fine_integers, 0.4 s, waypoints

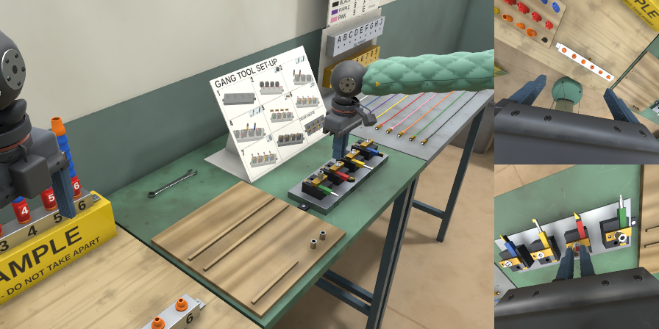R 522 -752 963, 0 0 -100, 35 94 0, 12. L 744 6 1207, 0 0 -100, 0 -100 0, 110. Camera 350 268 1559, 33 -78 -53, -92 -40 0
52200,-75212,96278,-5622,-30875,48,1220,74355,560,120714,-31391,-21,20,11000

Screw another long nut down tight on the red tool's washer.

52265,-75248,95149,-5657,-30882,69,913,74344,586,120723,-31384,-24,30,11000
